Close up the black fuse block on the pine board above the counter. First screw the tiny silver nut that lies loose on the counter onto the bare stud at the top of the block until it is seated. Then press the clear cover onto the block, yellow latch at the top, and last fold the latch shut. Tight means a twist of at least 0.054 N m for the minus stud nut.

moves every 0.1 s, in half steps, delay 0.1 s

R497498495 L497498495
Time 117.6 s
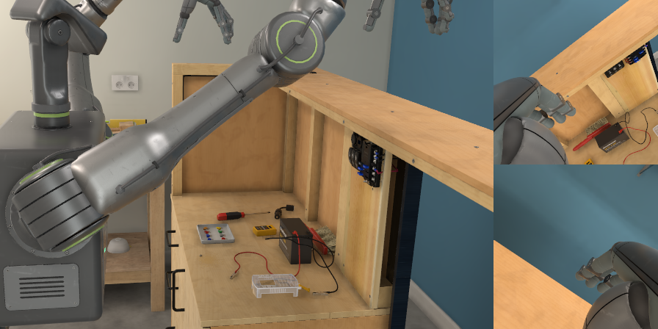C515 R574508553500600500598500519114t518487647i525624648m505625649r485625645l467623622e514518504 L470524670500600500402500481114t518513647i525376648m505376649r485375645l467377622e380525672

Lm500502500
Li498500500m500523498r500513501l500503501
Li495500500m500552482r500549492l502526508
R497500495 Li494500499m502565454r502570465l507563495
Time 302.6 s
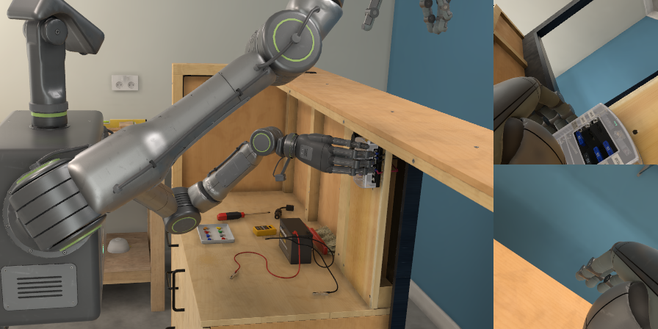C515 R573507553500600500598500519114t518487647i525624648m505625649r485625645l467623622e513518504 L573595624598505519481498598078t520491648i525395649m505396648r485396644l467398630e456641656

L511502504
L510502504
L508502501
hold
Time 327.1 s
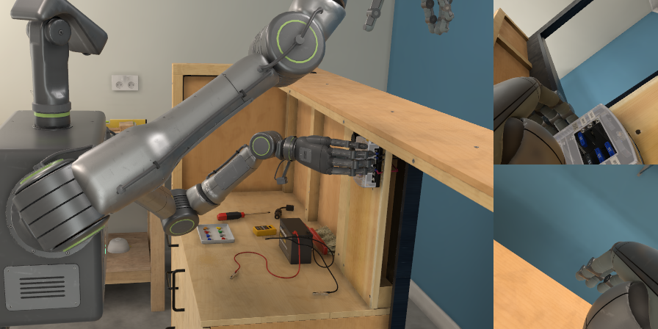C515 R574508553500600500598500519114t518487647i525624648m505625649r485625645l467623622e513518504 L574594624598500519481499598082t518494648i525394649m505394649r485394645l468398630e454643656

Lt500509500i500491500m500490500r500492500l500490498
Lt500510500i500489500m500489500r500490500l499487496
Lt500510500i500490500m500489500r500489500l499487495
Lt500509500i500491500m500490500r500489500l499490495
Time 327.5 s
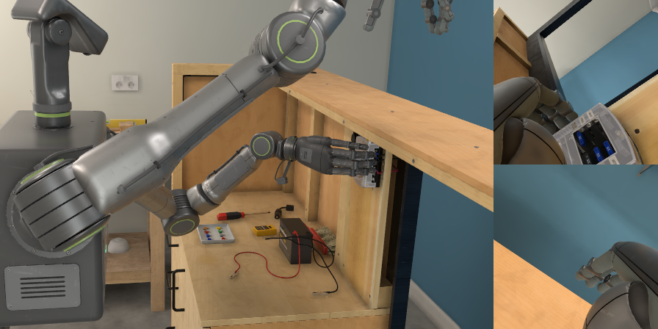C515 R574508553500600500598500519114t518487647i525624648m505625649r485625645l467623622e513518504 L574594624598500519481499598103t518504648i525383649m505384649r485385645l467386627e454643656

Lt500507499i500494499r500492500l500493496
hold
hold
hold
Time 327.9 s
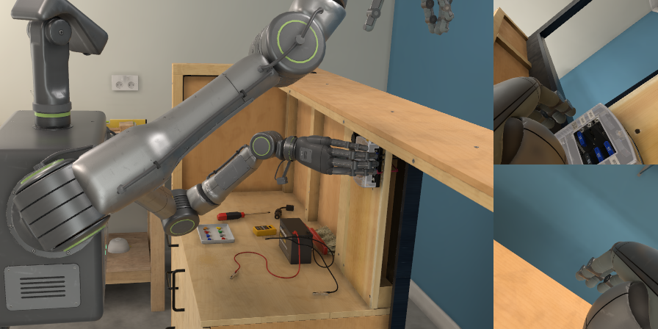C515 R574508553500600500598500519114t518487647i525624648m505625649r485625645l467623622e513518504 L574594624598500519481499598114t518513647i525376648m505375649r485375645l468380624e454643656

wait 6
L481496493
L463496490
L442496486
L432496484496498501500
L438492483485492504500
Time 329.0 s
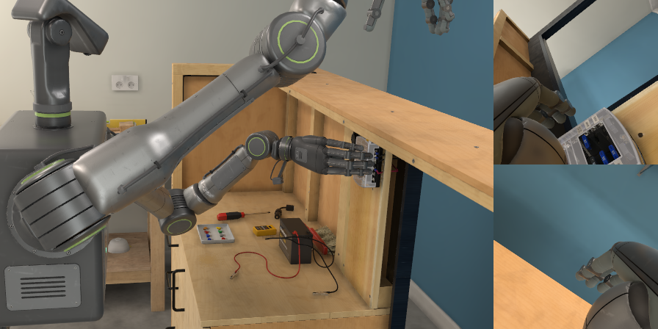C515 R574508553500600500598500519114t518487647i525624648m505625649r485625645l467623622e513518504 L568594623598500519481499598114t518513647i525376648m505375649r485375645l468380624e449643659

L452488482475484506500
L470484485464480506500
L482482485459480505500
L490484488457482505500
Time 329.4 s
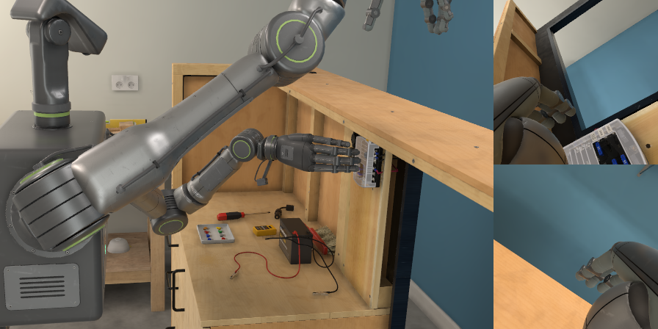C515 R574508553500600500598500519114t518487647i525624648m505625649r485625645l467623622e513518504 L561593621596506526473512596114t518513647i525376648m505375649r485375645l468380624e447645658

L491484490455484502500
L493486493455484502500
L495486493453484500500
L497488493454486498500
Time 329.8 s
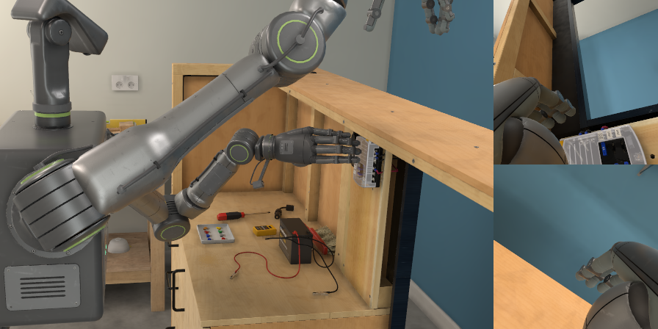C515 R574508553500600500598500519114t518487647i525624648m505625649r485625645l467623622e513518504 L559591620593516532464535587114t518513647i525376648m505375649r485375645l468380624e449648654

L499488494454486498500
L497488493454488496500
L497488493454488496500
L499488496454488494500
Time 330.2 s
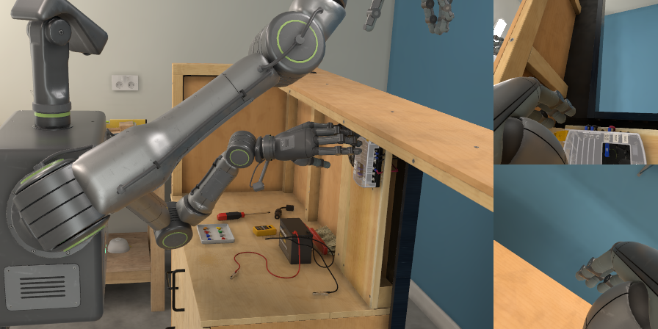C515 R574508553500600500598500519114t518487647i525624648m505625649r485625645l467623622e513518504 L559590620591524534458556572114t518513647i525376648m505375649r485375645l468380624e451652648

L501488496452488494500
L505488497452490494500
L507488495452490494500
L509490497455490492500
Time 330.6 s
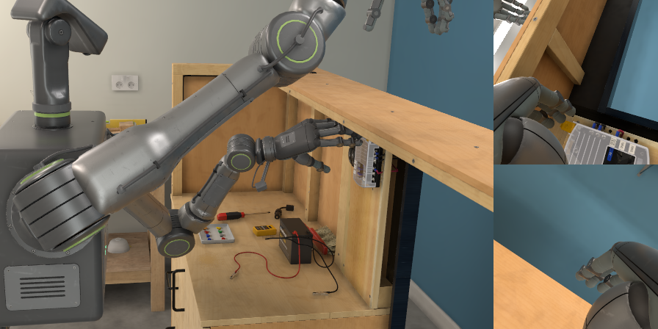C515 R574508553500600500598500519114t518487647i525624648m505625649r485625645l467623622e513518504 L560589620590531532456574551114t518513647i525376648m505375649r485375645l468380624e454655643

L511490498455490492500
L510490500455490492500
L510490500457492493500
L508492499465494494500
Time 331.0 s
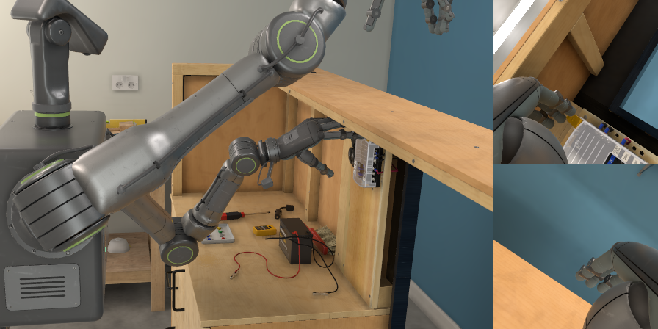C515 R574508553500600500598500519114t518487647i525624648m505625649r485625645l467623622e513518504 L562588620589535528457586528114t518513647i525376648m505375649r485375645l468380624e457658636

L507494497474494496500
hold
hold
hold
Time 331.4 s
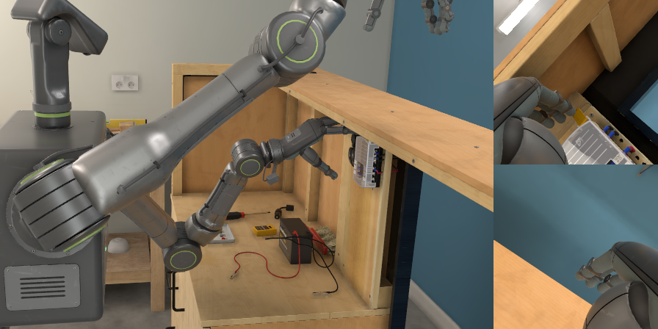C515 R574508553500600500598500519114t518487647i525624648m505625649r485625645l467623622e513518504 L563588619589537525459590514114t518513647i525376648m505375649r485375645l468380624e459659632

L498498498500500498500
hold
L498498498
L498496498500500500500
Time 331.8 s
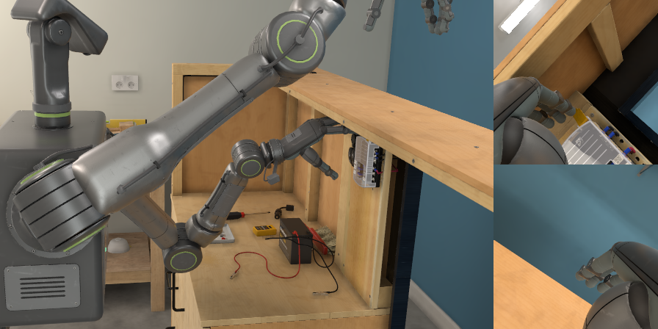C515 R574508553500600500598500519114t518487647i525624648m505625649r485625645l467623622e513518504 L563588619590536525459590514114t518513647i525376648m505375649r485375645l468380624e459659632

hold
hold
hold
hold
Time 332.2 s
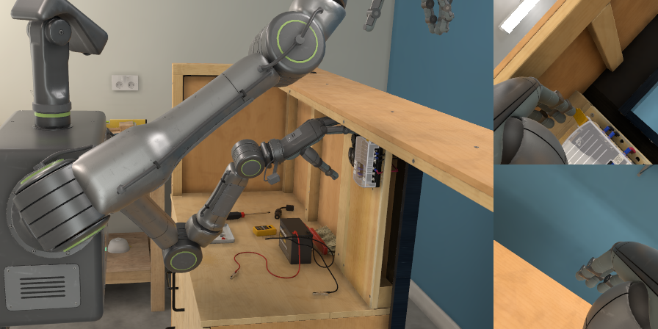C515 R574508553500600500598500519114t518487647i525624648m505625649r485625645l467623622e513518504 L563587620590537525459590514114t518513647i525376648m505375649r485375645l468380624e459659632

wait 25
L506496499499500504500
L516492499499498508500
L522492500498496512500
L522492500498496514500
L518498499497496516500
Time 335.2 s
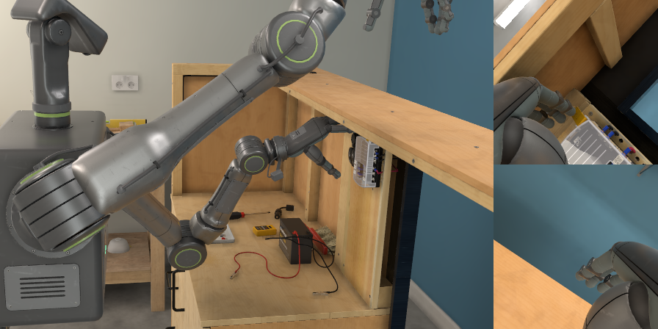C515 R574508553500600500598500519114t518487647i525624648m505625649r485625645l467623622e513518504 L566587620588541526455589512114t518513647i525376648m505375649r485375645l468380624e462657632

L514500498498498514500
L513500498498498514500
L511500498498498512500
L511504498
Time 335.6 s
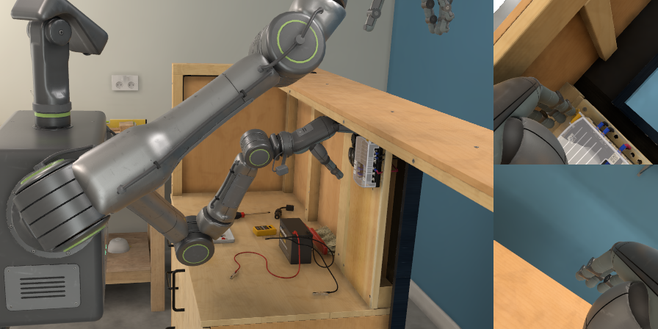C515 R574508553500600500598500519114t518487647i525624648m505625649r485625645l467623622e513518504 L569588620583549527448584510114t518513647i525376648m505375649r485375645l468380624e468653632

L510512500499498504500
L508516499
L508518499
L508520499
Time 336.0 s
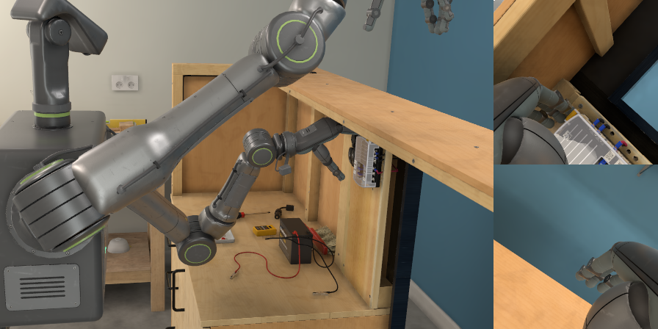C515 R573507553500600500598500519114t518487647i525624648m505625649r485625645l467623622e513518504 L570590620583549527447584510114t518513647i524374647m505375649r485375645l468380624e468654631

L512524500i501503501
L512526502
L514526502i502507503
Li503509503
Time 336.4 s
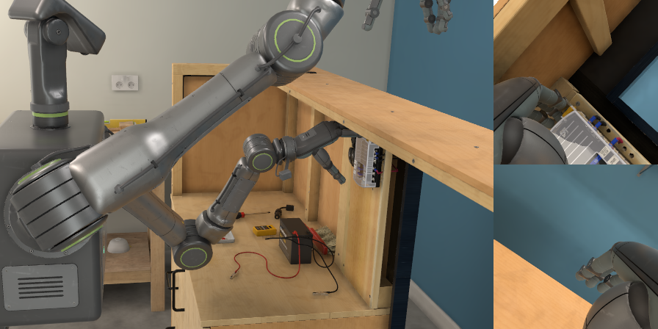C515 R573507553500600500598500519114t518487647i525624648m505625649r485625645l467623622e513518504 L570592620584547527449585510114t518513647i523368645m505375649r485375645l468380624e466656629

Li503512504
Li503514505
L512516502i504517505
Li504519506m500502500
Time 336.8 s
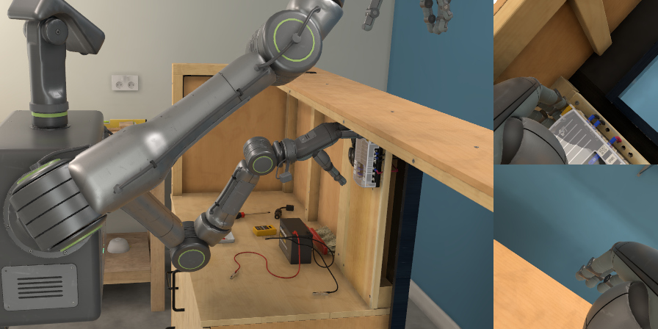C515 R573507552500600500598500519114t518487647i525624648m505625649r485625645l467623622e513518504 L570592620585546527450586510114t518513647i523369645m505374649r485375645l468380624e465657629

Li504522507
Li504522507
L512518502
L514522502i504522506
L514526502i505521506
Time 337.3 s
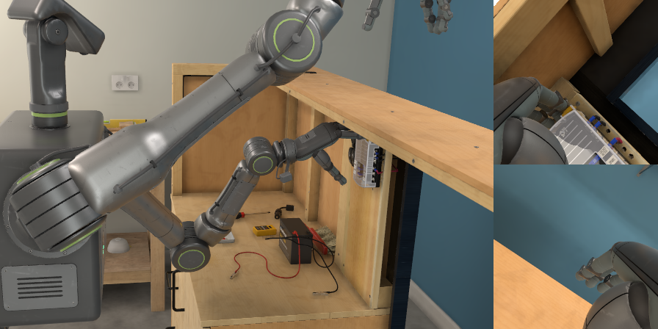C515 R573507552500600500598500519114t518487647i525624648m505625649r485625645l467623622e513518504 L570591620585546527450586510114t518513647i524370646m505375649r485375645l468380624e465657628

Li505521506m500500501
hold
L514524502i505521506
Lm500501500
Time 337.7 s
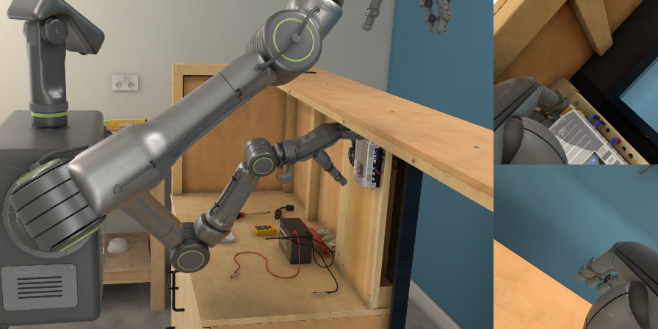C515 R573507552500600500598500519114t518487647i525624648m505625649r485625645l467623622e513518504 L571592620585545527451587509114t518513647i524370646m505374649r485375645l468380624e465657628

hold
Li506521506
Lm500502500
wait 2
L504504501i506522506
L494486499
L486474498502500513500m501502500
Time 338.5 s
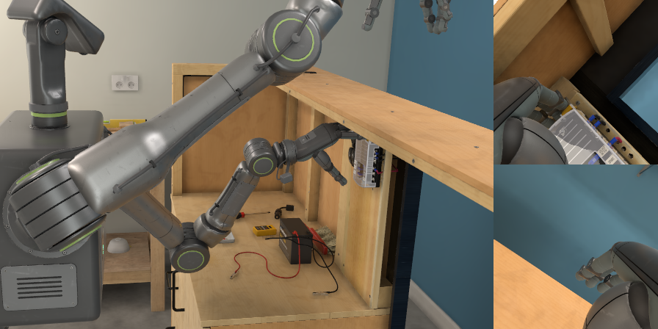C515 R573507552500600500598500519114t518487647i525624648m505625649r485625645l467623622e513518504 L570591620585546527450586509114t518513647i526371647m505375649r485375645l468380624e465657628

L481472495503500507500m501500500
L473478491504502499500m500499500
L463486490505504493500
L451496490506504487500
